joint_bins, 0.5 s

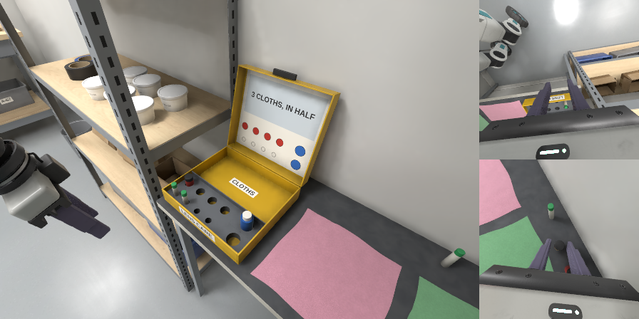R joints 130 123 -133 110 -101 66 -24, 347 -523 49, 43 13 -89, 28 -96 0, 41. L joints 78 80 -74 127 89 -80 7, 396 296 164, 20 -17 -97, 63 77 0, 43. Torso joints 373. Base. Head 3 41. Camera 154 4 550, 75 4 -66, 5 -100 0

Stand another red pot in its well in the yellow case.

128 128 127 128 128 127 128 74 128 128 128 128 128 128 128 85 128 128 128 128 128 128
